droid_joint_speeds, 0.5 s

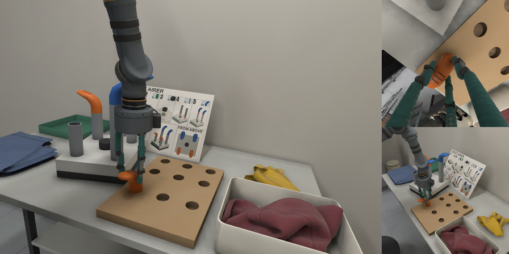R joints 60 -39 54 110 -4 17 65, 465 -263 85, 1 0 -100, 100 0 1, 50. Torso joints 901. Base. Camera -56 -584 430, 91 28 -30, 32 -94 8

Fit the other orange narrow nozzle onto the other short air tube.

[0.03, -0.11, -0.46, 0.55, -0.01, -0.12, 0.55, 0.68, 0.000, 0.000, 0.000, 0.000]
